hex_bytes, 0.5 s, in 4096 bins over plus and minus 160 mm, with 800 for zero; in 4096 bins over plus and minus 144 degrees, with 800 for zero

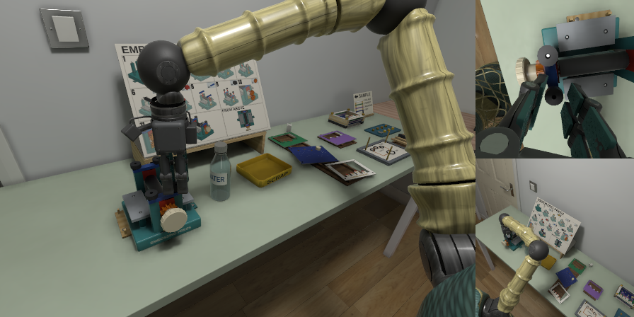R -120 307 435, 0 100 0, -15 0 99, 32. Base. Camera 458, 2 49 87, 100 -5 0

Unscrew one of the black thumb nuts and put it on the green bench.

7FB8027F9805801B89B7D800800800
